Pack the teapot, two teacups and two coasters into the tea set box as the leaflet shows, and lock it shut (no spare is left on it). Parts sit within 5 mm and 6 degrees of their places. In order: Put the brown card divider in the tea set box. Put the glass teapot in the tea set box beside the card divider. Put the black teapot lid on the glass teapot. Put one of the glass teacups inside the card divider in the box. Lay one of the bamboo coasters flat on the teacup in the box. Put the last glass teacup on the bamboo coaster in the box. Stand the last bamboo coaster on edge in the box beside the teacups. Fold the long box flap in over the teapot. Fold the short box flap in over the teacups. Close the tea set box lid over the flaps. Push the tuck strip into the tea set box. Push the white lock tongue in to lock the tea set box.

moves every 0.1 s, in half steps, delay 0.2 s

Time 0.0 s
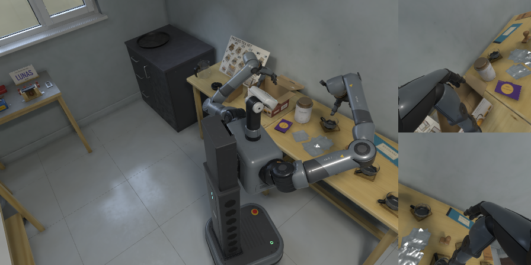C544 R654744525500600500595500531096t517487622i529606624m506607625r482607621e629715430 L574757615501600500405501468096t517513622i529394623m506393625r482393621e488771588

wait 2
R497502503503500503500
R491504510508502505500
R484506514514504510500e501502497
R477508519518506515500e500498494
R471508526522508520500e500500494
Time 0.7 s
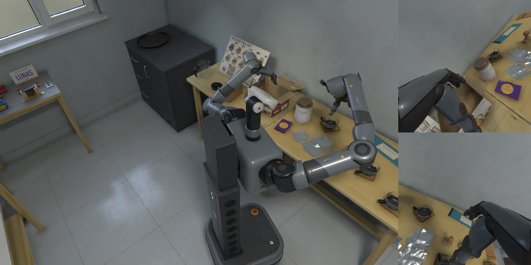C544 R653744526497600504595502530096t517487622i529606624m506607625r482607621e629716430 L574757615501600500405501468096t517513622i529394623m506393625r482393621e488771588

R464508530528510524500e502506493
R458508535533512531500e503508490
R452506537535516538500e503508490
R447500537538520546500e504512488
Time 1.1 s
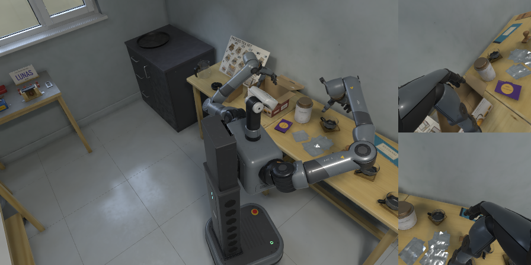C544 R645746533482596523596512525096t517487622i529606623m506607625r482607621e629716428 L574757615501600500405501468096t517513622i529394623m506393625r482393621e488771588

R444494538538524552500e503510486
R444486538539530560500e503510486
R444480538540534568500e503512486
R447472535539538577500e503512484
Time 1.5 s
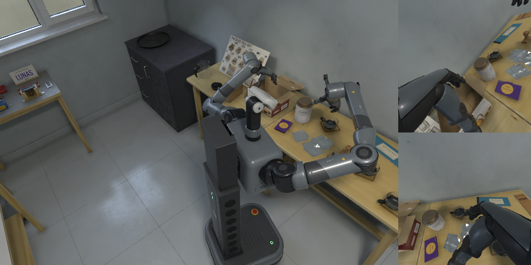C544 R633745542458574552590540516096t517487622i529606623m506607625r482607621e630718426 L574757615501600500405501468096t517513622i529394623m506393625r482393621e488771588

R456464531536542587500e503512484
R467458527533546594500e503514480
R479456523529548602500e503516480
R494456519526550610500e502516482
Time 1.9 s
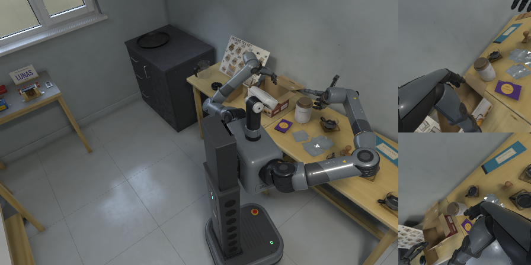C544 R622736551449525582557582510096t517487622i529606623m506607625r482607621e631720423 L574757615501600500405501468096t517513622i529394623m506393625r482393621e488771588

R511460513520552618500e502516482
R527464509519554625500e502516482
R541466508519554632500e502516482
R549466512521554637500e504520492
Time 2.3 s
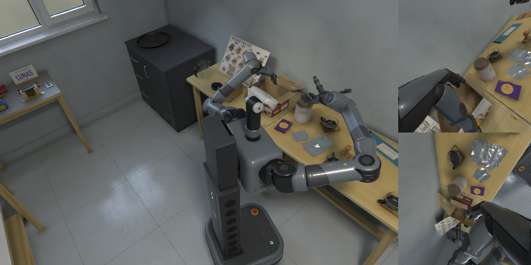C544 R622727555478482596493598516096t517487622i529606623m506607625r482607621e631723419 L574757615501600500405501468096t517513622i529394623m506393625r482393621e488771588

R548464521524550628500e503514509
R541462530526544610500
R538470535521544592500e504504539
R534488534515546580500e503502544
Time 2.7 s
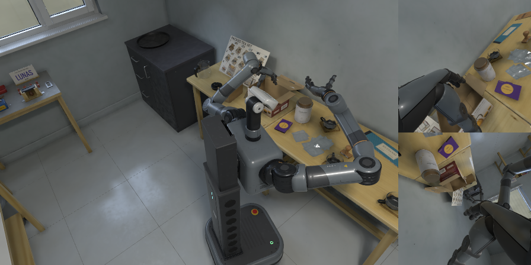C544 R636718559547480586424539551096t517487622i529606623m506607625r482607621e631726418 L574757614501600500405501468096t517513622i529394623m506393625r482393621e488771588

R534516524506548579500e501502544
R538534509500550581500e500504540
R541544491499552584500e498498530
R543546471500556587500e498494518
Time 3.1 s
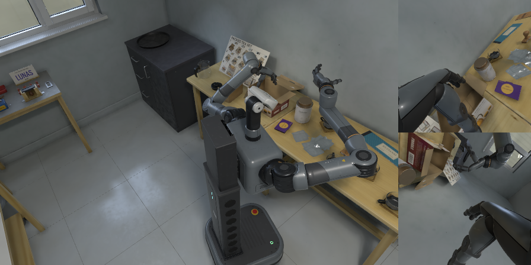C544 R644718564575508566434493575096t517487622i529606623m506607625r482607621e632726427 L574757615501600500405501468096t517513622i529394623m506393625r482393621e488771588

R543540454505562588500e497490510
R539536443509566586500e497486503
R534530436513568581500e497488499
R525528435512568572500e499492496
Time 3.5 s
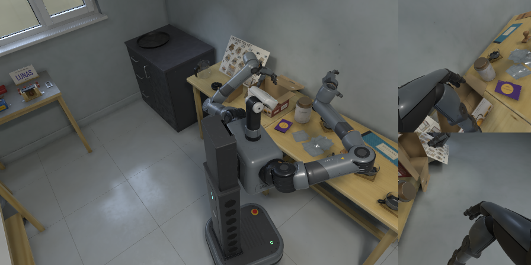C544 R655731556571564529495463593096t517487622i529606623m506607625r482607621e632725431 L574757615501600500405501468096t517513622i529394623m506393625r482393621e488771588

R513524438510564562500e498490494
R506520442507560553500e497488499
R501516444505556547500e497486497
R496514450502552540500
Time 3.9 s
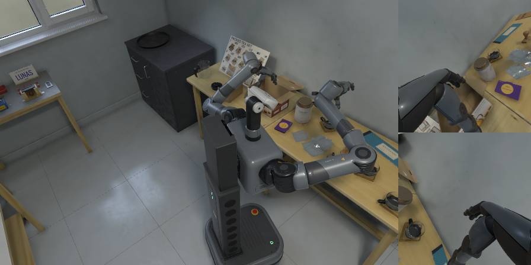C544 R658738543542590511551467580096t517487622i529606623m506607625r482607621e631723430 L574757615501600500405501468096t517513622i529394623m506393625r482393621e488771588

R492510456501544532500
R492508460501538525500
R492508467499532522500
R492504473497526516500
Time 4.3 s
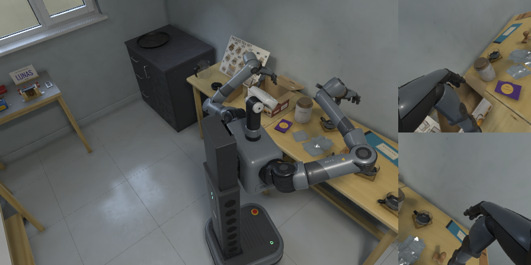C544 R656742530512599502586489550096t517487622i529606623m506607625r482607621e631722429 L574757615501600500405501468096t517513622i529394623m506393625r482393621e488771588

R495502481498520511500
R498500488500512506500e498492501
R498500494500506504500e498492501
hold
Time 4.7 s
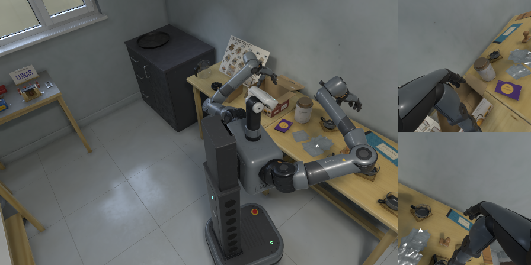C544 R654744525501600500594499533096t517487622i529606623m506607625r482607621e631722428 L574757615501600500405501468096t517513622i529394623m506393625r482393621e488771588

hold
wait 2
Lr501506501
Lr503532498
Lr505561475
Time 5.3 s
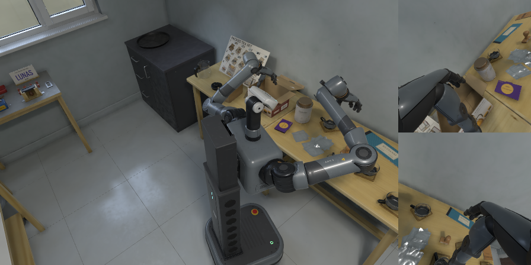C544 R654744525500600500595501531096t517487622i529606623m506607625r482607621e631721428 L574757615501600500405501468096t517513622i529394623m506393625r482393621e488771588

Lr504558450
Lr502533453
hold
Lr500501491
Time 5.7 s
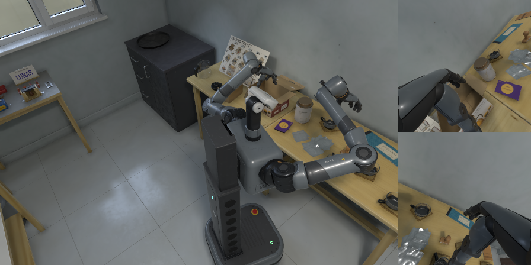C544 R654744525500600500595500532096t517487622i529606623m506607625r482607621e631721428 L574757615501600500405501468096t517513622i529394623m506393625r487458586e488771588

Lr500500495
L499500503500498500500t500495501i500504501m500505500r500499496
L495504508500492500500t500490502i499510501m500511500r500499497
L485510518500480500500t500487502i499511501m500512500
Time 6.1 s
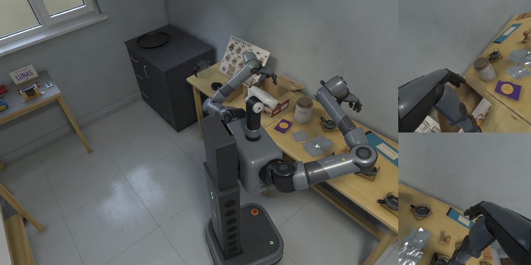C544 R654744525500600500595500532096t517487622i529606623m506607625r482607621e631721428 L574757615501600500405501468096t517513622i529394624m506393625r487460569e488771588

L476518532500468500500t500488501i499512500m500512500
L469524543500458500500i499512500m500512500
L466528551500452500500i499512500m500512500
L463532556501448502500i499512500m500512500
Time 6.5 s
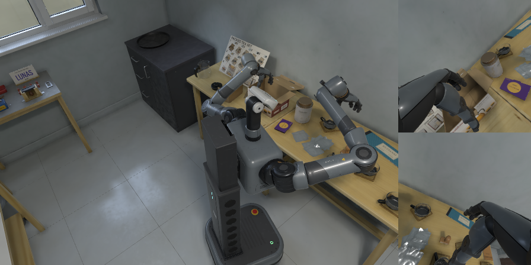C544 R654744525500600500595500532096t517487622i529606623m506607625r482607621e631721428 L570760620501600500413500452076t517500624i528408625m506407625r487460567e486772586

L461532557503446501500t500498498i499512500m500512500
L461532555503446501500t500492499i499512500m500512500
L463530554500446500500t500490500i500505500m500505500
L463530556500446500500t500489500i500504500m500505500
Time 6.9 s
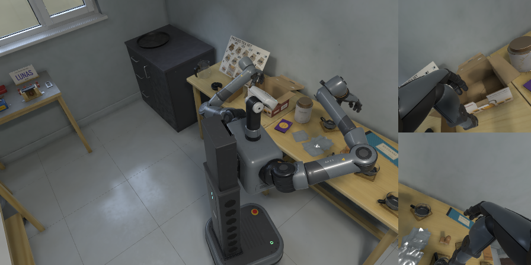C544 R654744525500600500595500532096t517487622i529606623m506607625r482607621e631721428 L562767632501600500438500422056t517495624i526424625m506423625r487460567e482774583

L461532557501446502500t500488500i500502500m500503500e491492499
L463530554501448502500t500489500e494490502
L463530554503448501500t500493499i500505499m500505499r500500499e501492504
L461530557503446501500t499500500i500501500m500501500r500501500e505492507
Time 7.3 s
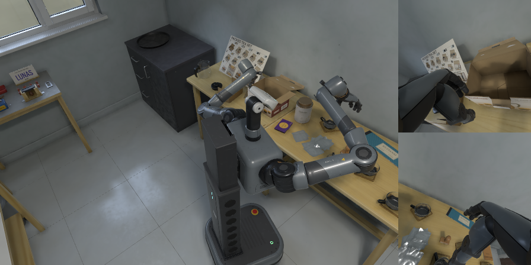C544 R654744525500600500595500532096t517487622i529606623m506607625r482607621e631721428 L554774644500600500474500404036t517482624i526429625m506429625r487460567e480774582

L463530554501446502500t500498500i500501500m500501500r500501500
L463532556500446500500t500499500i500498500m500498500r500500501
L463530556502446499500
L463530554503448501500i500499500m500499500
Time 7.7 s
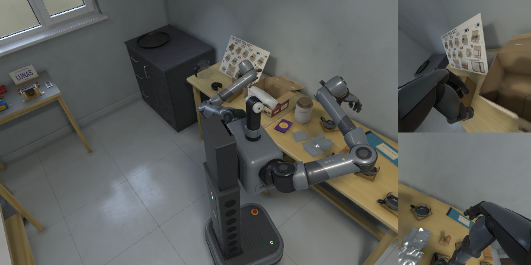C544 R654744525500600500595500532096t517487622i529606623m506607625r482607621e631721428 L545780656500600500514500401030t517478624i526431625m506431624r487460567e481772583

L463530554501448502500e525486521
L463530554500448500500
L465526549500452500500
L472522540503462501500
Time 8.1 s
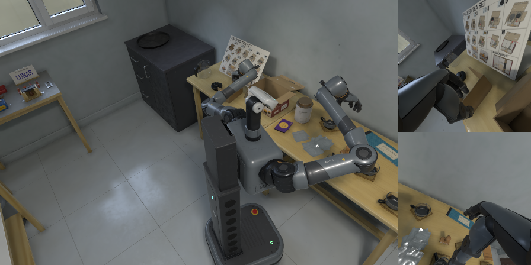C544 R654744525500600500595500532096t517487622i529606623m506607625r482607621e631721428 L537787668500600500552500414030t517477623i526430625m506430624r487460567e486770587

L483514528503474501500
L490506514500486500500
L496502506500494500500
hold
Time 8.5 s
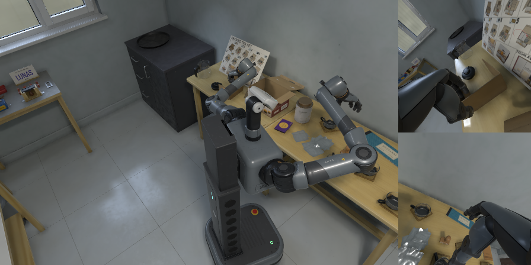C544 R654744525500600500595500532096t517487622i529606623m506607625r482607621e631721428 L532791676500600500572500430030t517477623i526430625m506430624r487460567e492769591

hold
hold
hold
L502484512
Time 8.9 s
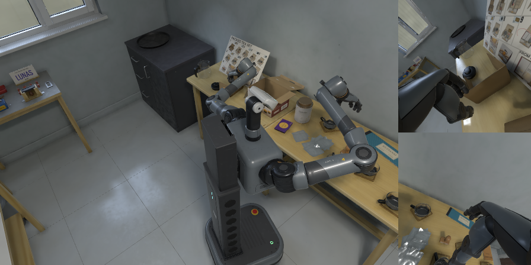C544 R654744525500600500595500532096t517487622i529606623m506607625r482607621e631721428 L532792676500600500573500431030t517477623i526430625m506430624r487460567e493768591

L508472527500502500500
L516478549500504500500
L517494564500504500500e544458526
L513510557502504499500e537472518
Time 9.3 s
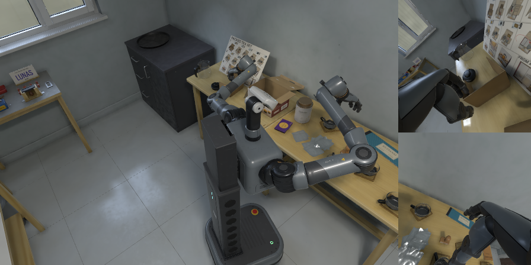C544 R654743525500600500595500532096t517487622i529606623m506607625r482607621e631721428 L533788680500600500572500430030t517477623i526430625m506430624r487460567e495766593

L508522538
L504518518
L502506506
hold
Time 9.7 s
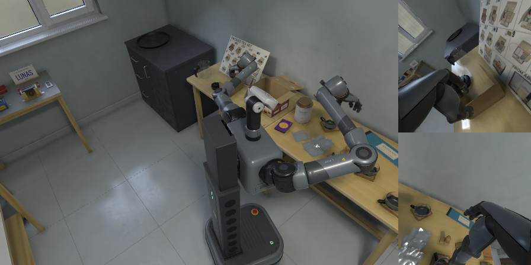C544 R654744525500600500595500532096t517487622i529606623m506607625r482607621e631721428 L535790690500600500570500429030t517477623i526430625m506430624r487460567e504761597

hold
L502514506501500502500
L502528510
L503536509
L502538506500498500500
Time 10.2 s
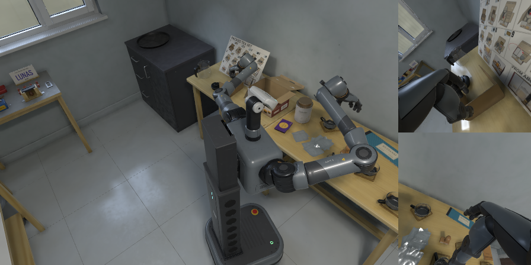C544 R654744525500600500595500532096t517487622i529606623m506607625r482607621e631721428 L536792692500600500570500429030t517477623i526430625m506430624r487460567e505761597

L501536502
L500534500
L500530500
L500522500
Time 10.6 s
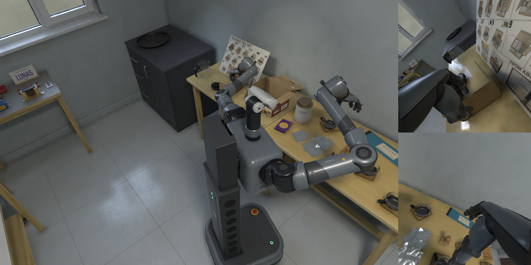C544 R654744525500600500595500532096t517487622i529606623m506607625r482607621e631721428 L536800693500600500571500430030t517477623i526430625m506430624r487460567e507764597

L500512500
hold
hold
Lt500498500i500502500m500502500
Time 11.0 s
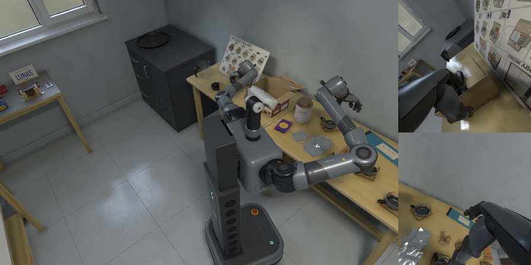C544 R654744525500600500595500532096t517487622i529606623m506607625r482607621e631721428 L536805693500600500571500430030t517477623i526430625m506430624r487460567e507766597

Lt500496500i500505500m500505500
Lt500496500
Lt500496500i500505500m500505500
Lt500497500i500505500m500505500
Lt500497500i500505500m500505500
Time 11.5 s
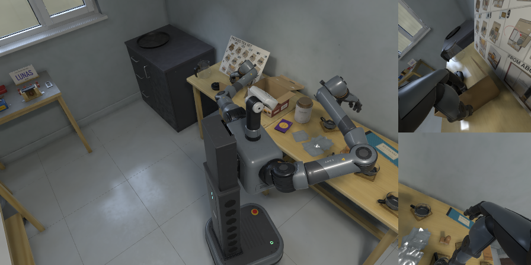C544 R654744525500600500595500532096t517487622i529606623m506607625r482607621e631721428 L536805693500600500571500430023t517473623i525434625m506434624r487460567e507766597

Lt500497500i500505500m500505500
Lt500496500i500505500m500505500
Lt500496500i500505500m500505500
Lt500496500i499505500m500505500
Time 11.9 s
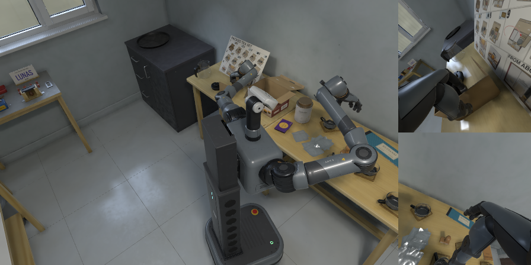C544 R654744525500600500595500532096t517487622i529606623m506607625r482607621e631721428 L536805693500600500571500430014t517470623i525440625m506440624r487460567e507766597

Lt500496500i499506500m500505500
Lt500496500m500505500
Lt500496500
Lt499500500m500501500
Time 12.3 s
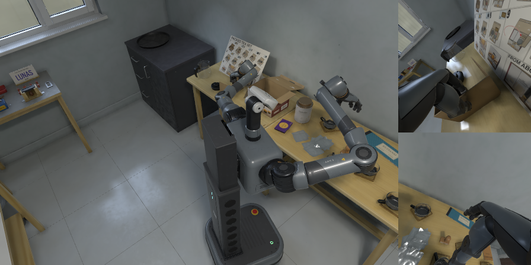C544 R654744525500600500595500532096t517487622i529606623m506607625r482607621e631721428 L536805693500600500571500430003t517465623i524445625m506446625r487460567e507766597

Lt500495498i500504498m500502498r500500499
Lt501490496i500506497m500504497r500500497
Lt502487495i499507497m500506496
Lm500505498r500500497
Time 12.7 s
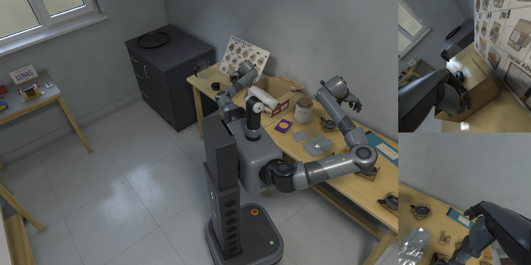C544 R654744525500600500595500532096t517487622i529606623m506607625r482607621e631721428 L536805693500600500571500430000t517464624i524448625m506448625r487460567e507766597

Lm500505498r500500497
Lt501489497r500500497
Lr500500497
hold
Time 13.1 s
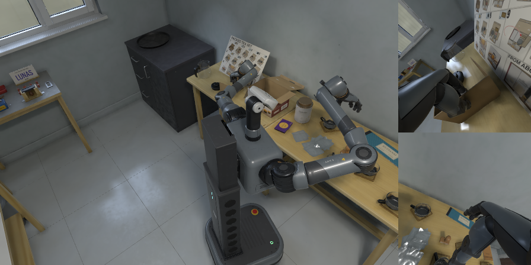C544 R654744525500600500595500532096t517487622i529606623m506607625r482607621e631721428 L536805693500600500571500430000t517463623i524448624m506448624r487460564e507766597

Lr500500497
L499498498
L500484500
L500468500500502500500r500499498
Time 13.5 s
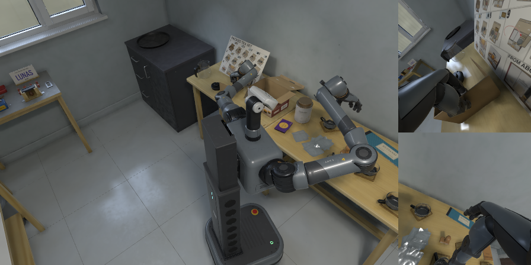C544 R654744525500600500595500532096t517487622i529606623m506607625r482607621e631721428 L536805693500600500571500430000t517463623i524448624m506449624r487460559e507766597

L502452499500508500500
L501446497501516502500
L502442495501530502500t502489496r500498499
L506444493499546503500e455478493
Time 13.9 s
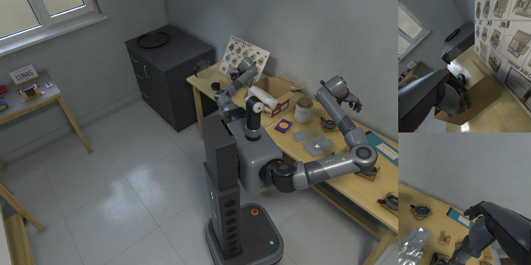C544 R654744525500600500595501532096t517487622i529606623m506607625r482607621e631721428 L536798693499600500568501427000t517463623i524448624m506448624r487459557e506764597

L508444493500554504500e451478488
L509446490501556504500
L511446490501556502500
L514448486501556502500
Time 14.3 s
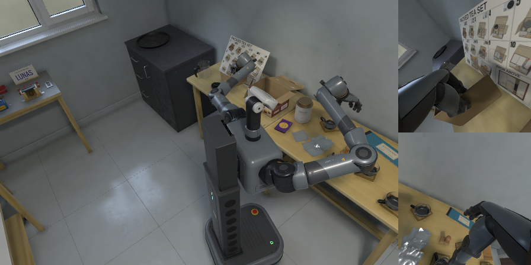C544 R654744525499600500595501532096t517487622i529606623m506607625r482607621e631721428 L537787692497600501544502410000t517463623i524448624m506448624r486457556e498759596

L516448486501556504500
L517452483501554504500
L522454479503556501500
L523456476503556501500
